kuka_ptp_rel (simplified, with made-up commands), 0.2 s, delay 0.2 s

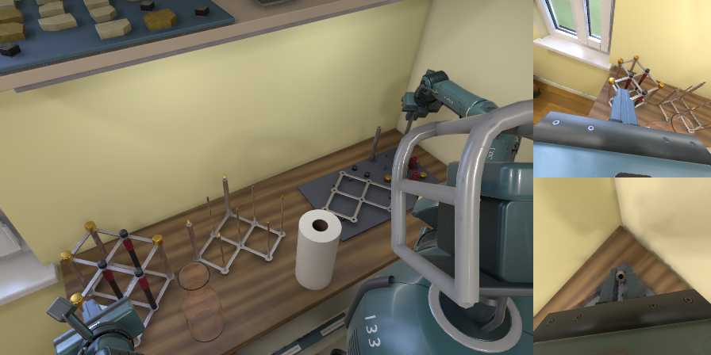R joints 75 97 -88 50 -90 54 19, 264 -862 172, 21 -43 -88, -89 -45 0, 14. L joints 88 67 -82 124 50 -50 -128, 537 205 317, 82 -30 -49, -34 -94 1, 0. Torso joints 326. Base. Camera 123 308 906, 38 -62 -69, -85 -52 -1

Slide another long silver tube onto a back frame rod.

R: PTP_REL {A1 4.40, A2 2.47, A3 -0.82, A4 11.51, A5 -4.62, A6 4.06, A7 6.39}
R: GRIP(7.1)
L: PTP_REL {A1 -0.10, A2 0.01, A3 -0.05, A4 -0.01, A5 -0.13, A6 0.08, A7 0.06}
